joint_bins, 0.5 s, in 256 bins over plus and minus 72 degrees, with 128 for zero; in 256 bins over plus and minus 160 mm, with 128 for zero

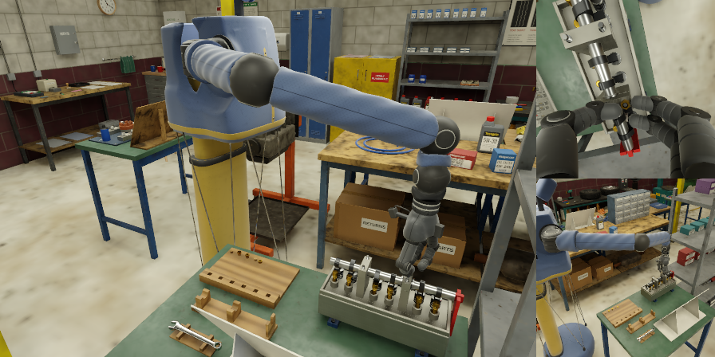R joints 91 31 -109 67 -74 8 44, 940 -309 176, -1 -1 -100, 13 99 -1, 12, tips 0 -18 159, 15 17 160, -15 16 159. Torso joints 886. Camera 1124 -1098 763, -59 70 -41, 77 64 -2

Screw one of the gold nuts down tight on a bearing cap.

135 126 113 133 139 136 37 21 128 128 128 128 128 128 128 128 128 130
